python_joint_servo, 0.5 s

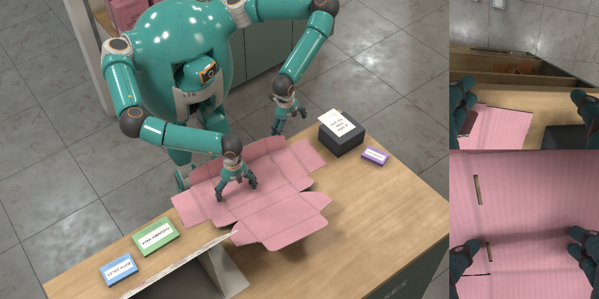R joints 95 34 -87 73 96 -77 -32, 529 -60 18, 0 1 -100, 0 100 1, 106, tips 0 -62 146, 12 61 147, -12 61 147. L joints 107 65 -107 116 96 -72 -10, 391 233 41, -4 17 -98, -20 96 18, 115, tips 0 66 147, 12 -66 147, -12 -66 147. Torso joints 481. Base. Camera 1451 -442 1459, -59 23 -77, 45 89 -8
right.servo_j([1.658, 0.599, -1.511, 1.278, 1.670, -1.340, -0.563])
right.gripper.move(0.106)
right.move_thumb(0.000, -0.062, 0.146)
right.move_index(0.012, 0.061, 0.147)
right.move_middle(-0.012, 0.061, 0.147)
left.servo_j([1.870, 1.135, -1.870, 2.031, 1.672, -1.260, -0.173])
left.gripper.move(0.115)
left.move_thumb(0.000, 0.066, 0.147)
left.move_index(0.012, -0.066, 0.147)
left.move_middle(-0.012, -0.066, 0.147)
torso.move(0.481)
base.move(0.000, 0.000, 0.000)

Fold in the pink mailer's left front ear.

right.servo_j([1.647, 0.590, -1.520, 1.269, 1.663, -1.333, -0.573])
right.gripper.move(0.091)
right.move_thumb(0.000, -0.054, 0.147)
right.move_index(0.012, 0.056, 0.147)
right.move_middle(-0.012, 0.058, 0.148)
left.servo_j([1.839, 1.047, -1.818, 1.784, 1.733, -1.233, -0.477])
left.gripper.move(0.119)
left.move_thumb(0.000, 0.069, 0.146)
left.move_index(0.012, -0.067, 0.146)
left.move_middle(-0.012, -0.068, 0.146)
